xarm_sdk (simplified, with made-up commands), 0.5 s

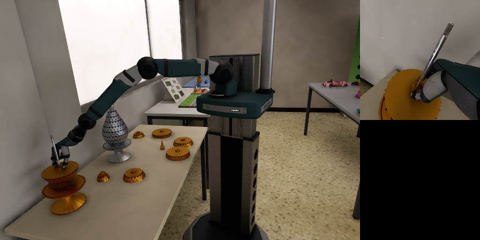R 628 -527 202, 36 10 -93, 33 -94 3, 14, tips 15 26 124, 15 65 125, 7 45 63. Base. Camera 1049 441 677, -78 -55 -31, -56 83 -6
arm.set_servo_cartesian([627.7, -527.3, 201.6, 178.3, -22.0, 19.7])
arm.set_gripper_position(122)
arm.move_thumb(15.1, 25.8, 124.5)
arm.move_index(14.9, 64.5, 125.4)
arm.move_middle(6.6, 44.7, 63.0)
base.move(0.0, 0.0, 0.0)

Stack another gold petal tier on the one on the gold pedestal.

arm.set_servo_cartesian([627.6, -527.2, 173.5, 178.2, -22.1, 19.8])
arm.set_gripper_position(0)
arm.move_thumb(16.1, 38.8, 121.5)
arm.move_index(16.9, 53.6, 122.4)
arm.move_middle(6.6, 44.7, 62.9)
base.move(-0.1, 0.0, 0.0)
